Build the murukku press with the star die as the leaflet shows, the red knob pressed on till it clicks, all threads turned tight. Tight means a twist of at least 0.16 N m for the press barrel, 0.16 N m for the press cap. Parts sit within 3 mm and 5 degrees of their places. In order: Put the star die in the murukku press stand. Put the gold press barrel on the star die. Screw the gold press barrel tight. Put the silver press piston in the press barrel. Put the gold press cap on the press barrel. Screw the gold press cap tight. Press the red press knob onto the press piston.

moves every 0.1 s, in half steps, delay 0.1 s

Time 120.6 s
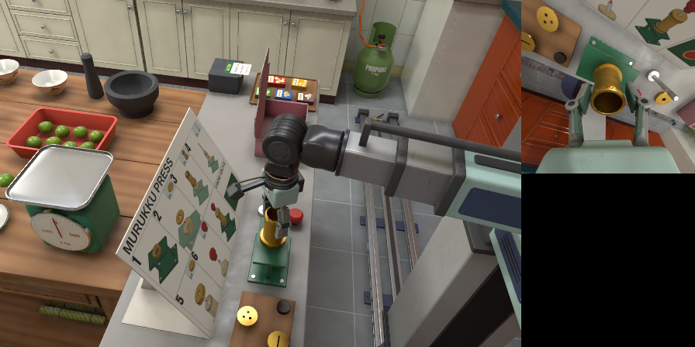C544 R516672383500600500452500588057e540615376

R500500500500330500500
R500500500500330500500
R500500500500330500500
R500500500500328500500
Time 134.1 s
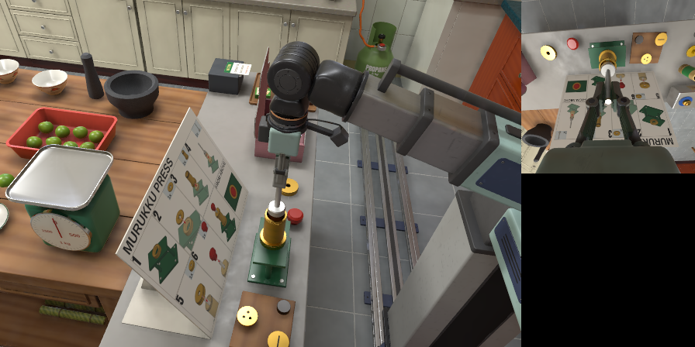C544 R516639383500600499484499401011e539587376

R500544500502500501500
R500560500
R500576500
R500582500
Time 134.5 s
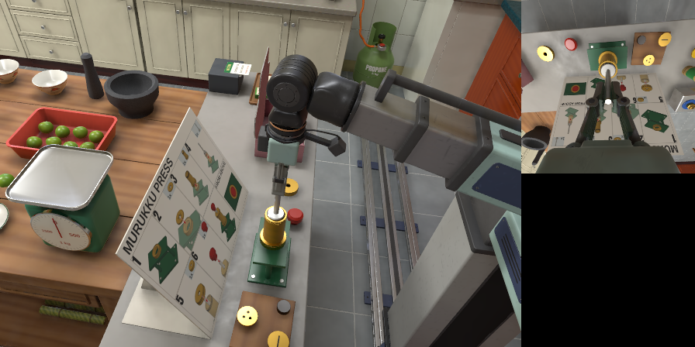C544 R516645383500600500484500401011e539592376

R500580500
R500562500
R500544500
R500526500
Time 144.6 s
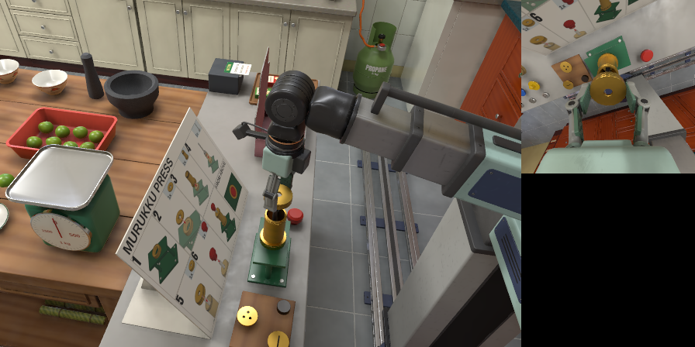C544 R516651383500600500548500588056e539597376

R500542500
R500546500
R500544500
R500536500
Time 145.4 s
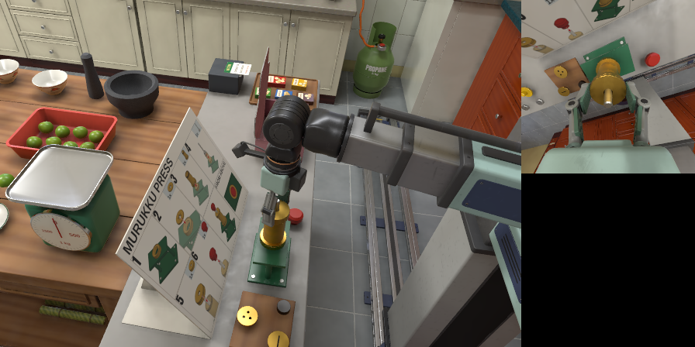C544 R516662383500600500548500588056e539607376

hold
R503504499499500502500
hold
hold
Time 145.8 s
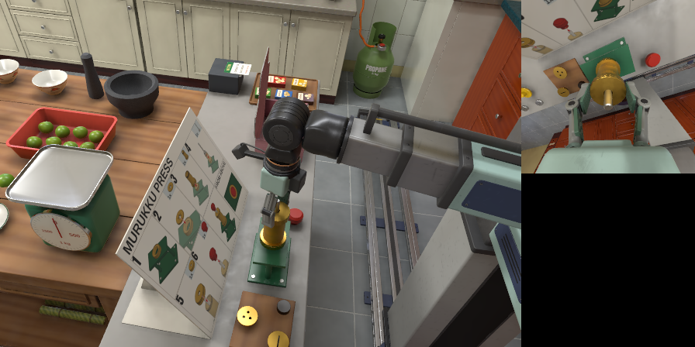C544 R516663383500600501548500588056e539607376

hold
R501502498498546499500
R501502498497594501500
R501502498497634501500
R501502498497652501500
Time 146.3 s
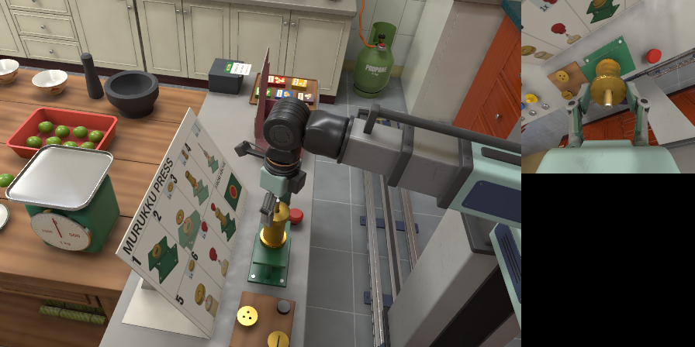C544 R516663383500600501561500579056e539607376

R501502498497658501500
R501502498499662502500
R501502498499662502500
R499502497499664502500
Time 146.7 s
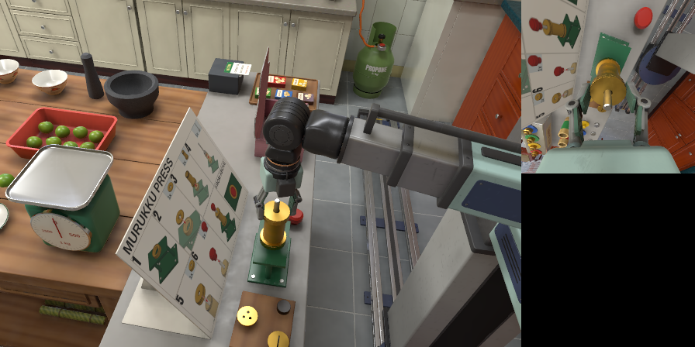C544 R516663383500600500599500511056e539607376

R499502497499664502500
R499502497499664502500
R498502499499662502500
R498502499499662502500
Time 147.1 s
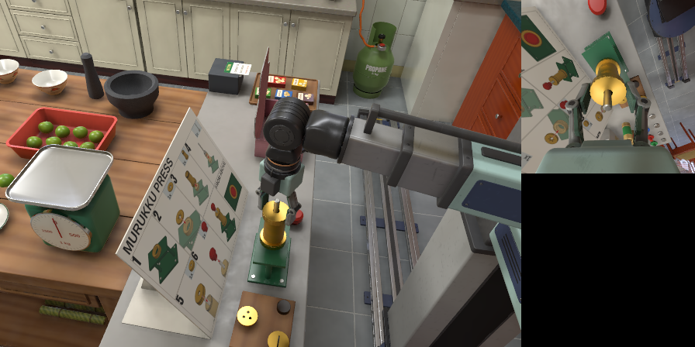C544 R516663383500600500574500433056e539607376

R498502499500662500500
R496502498500662500500
R496502500500664500500
R497502501500664500500
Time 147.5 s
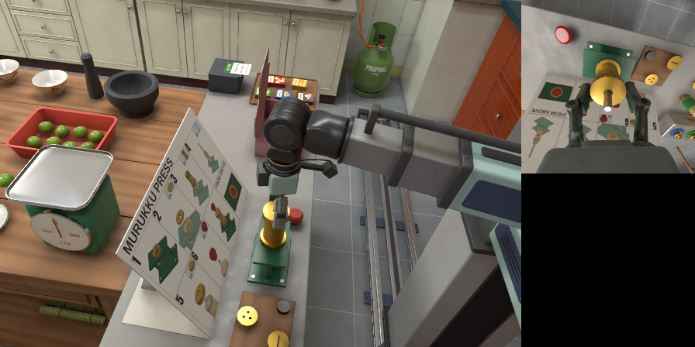C544 R516663383500600500500500400056e540608376

R497502501500664500500
R497502501500662500500
R497502501500662500500
R497502501500662500500
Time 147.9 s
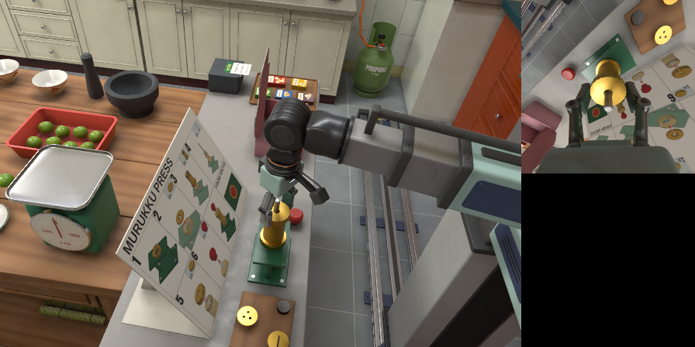C544 R516663383500600500425500433056e540608376

R499502502500664500500
R499502502500664500500
R499502502500664500500
R499502502500662500500
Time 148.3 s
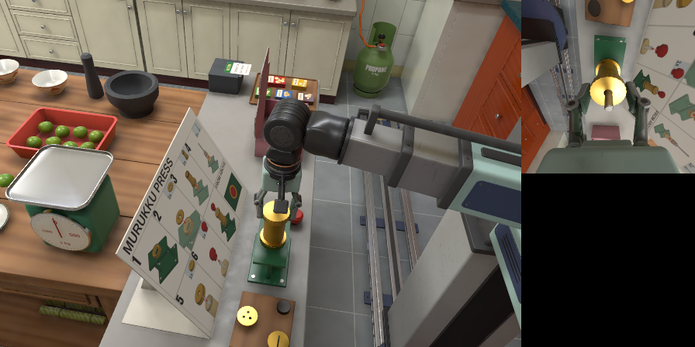C544 R516663383500600500401500511056e540608375

R501502503500662500500
R501502503498662499500
R501502503498664499500
R502502501498656499500
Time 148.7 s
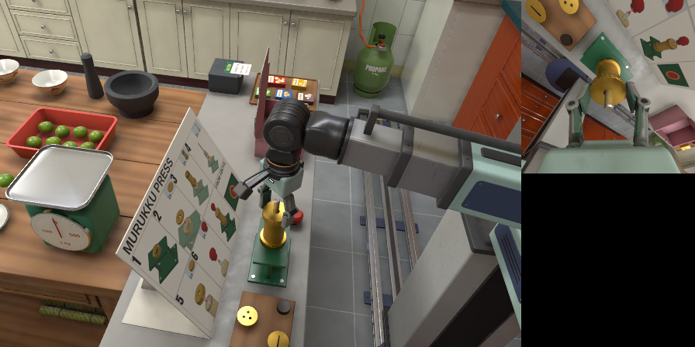C544 R516664383500600500442500581056e540608376

R502502501498616499500
R502502501498570499500
hold
hold
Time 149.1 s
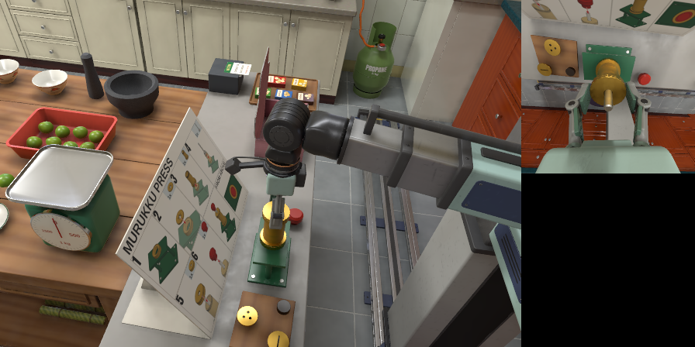C544 R516664383500600500505500600056e539608376

hold
hold
R500500500500500500500
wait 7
R500500500500500500511
hold
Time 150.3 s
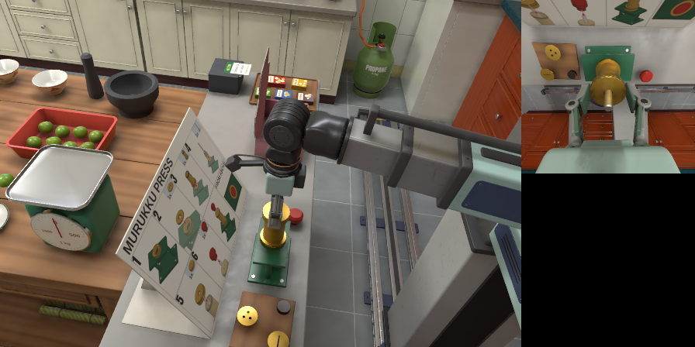C544 R516664383500600500510500599056e539608376

hold
hold
hold
R500500500498470499500
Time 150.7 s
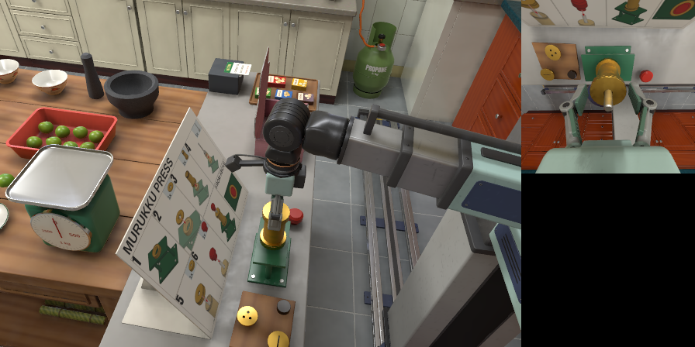C544 R516664383500600500510500599067e539608376

R502502501498422499500
R502502501500376500500
R503502499500348500500
R501500498500336500500
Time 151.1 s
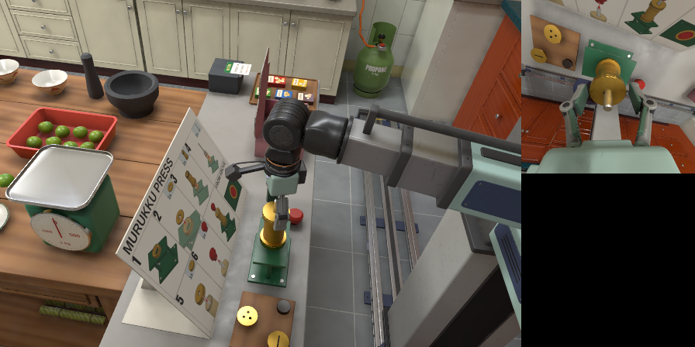C544 R516664383500600500472500596067e539608376

R500500500500332500500
R500500500500330500500
R500500500500330500500
R500500500500330500500
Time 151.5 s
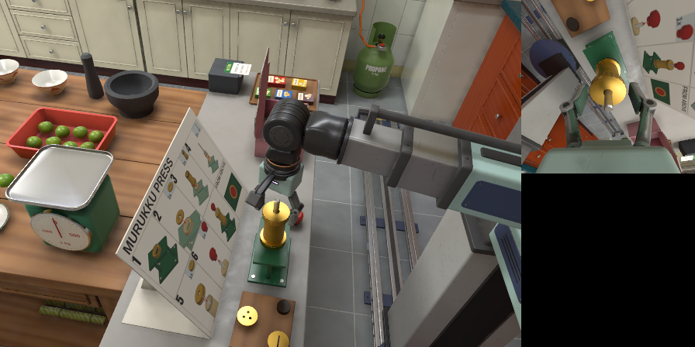C544 R516664383500600500408500540067e539608376

R500500500500330500500
R500498500500330500500
R500498500500328500500
R500500500500328500500
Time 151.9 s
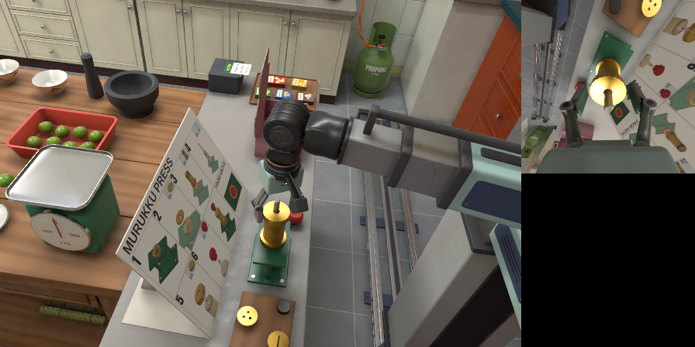C544 R516664383500600500411500454067e539608376

R500500500500328500500
R500500500500330500500
R500500500500330500500
R500500500500330500500
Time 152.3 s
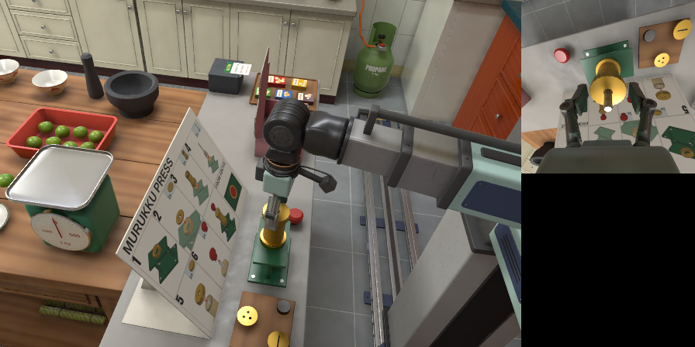C544 R516664383500600500480500402067e539608376

R500500500500330500500
R500500500500328500500
R500500500500330500500
R500500500500360500500
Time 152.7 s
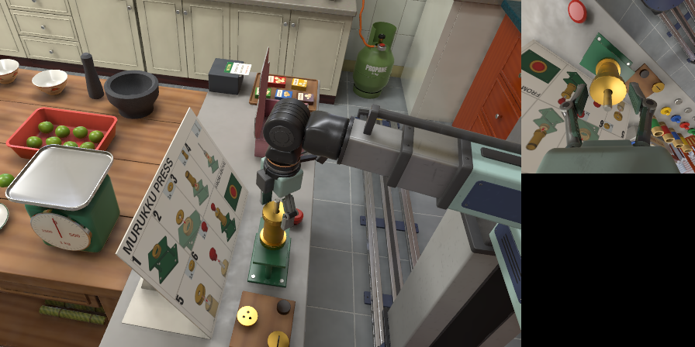C544 R516664383500600500564500423067e540608376

R500500500500408500460
R500500500500454500460
R500500500500482500460
R500500500500494500460
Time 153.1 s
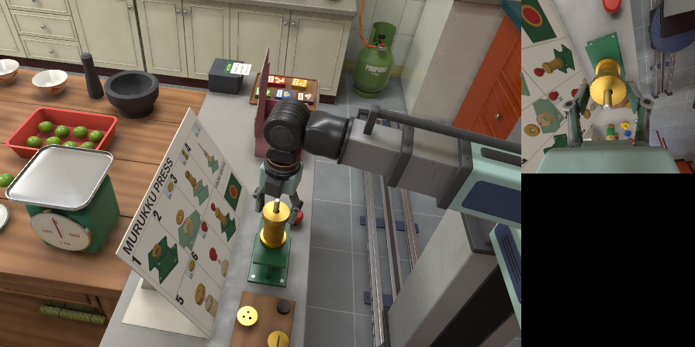C544 R516664383500600500593500463057e540608376

R500500500500498500490
R500500500500530500490
R500500500500580500490
R500500500500626500500
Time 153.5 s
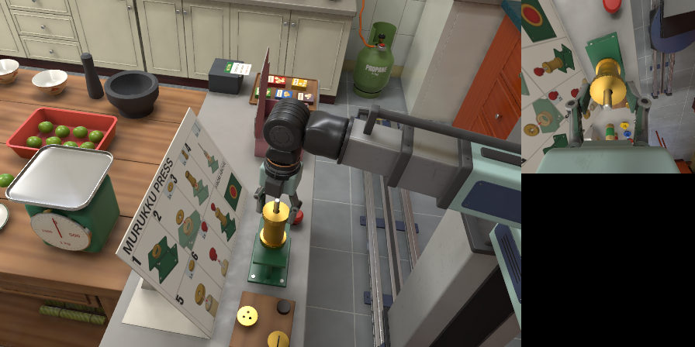C544 R516664383500600500591500459057e539608376

R500500500500654500500
R500500500500664500500
R500500500500668500500
R500500500500670500500
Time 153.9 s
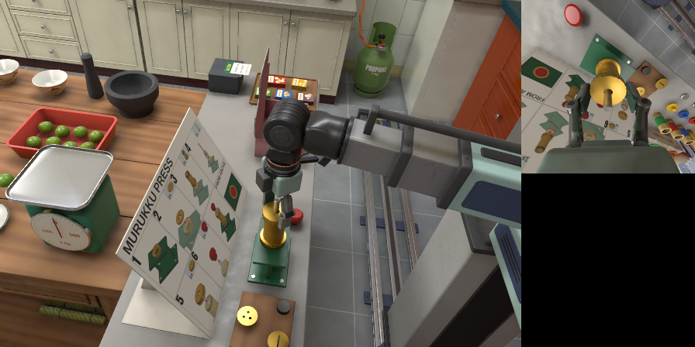C544 R516664383500600500537500407057e540608376

R500500500500672500500
R500500500500672500500
R500500500500672500500
R500500500500672500500
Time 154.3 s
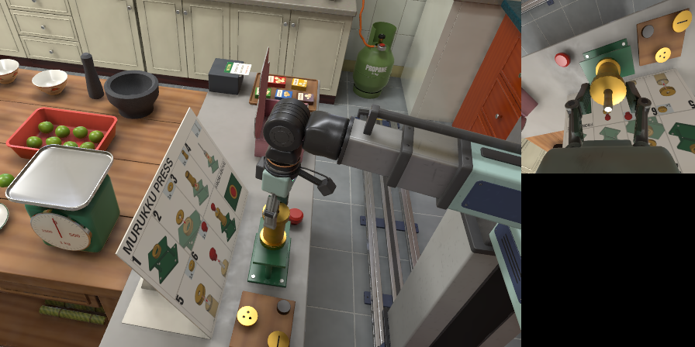C544 R516664383500600500451500413057e540608376

R500500500500672500500
R500500500500672500500
R500500500500670500500
R500500500500670500500
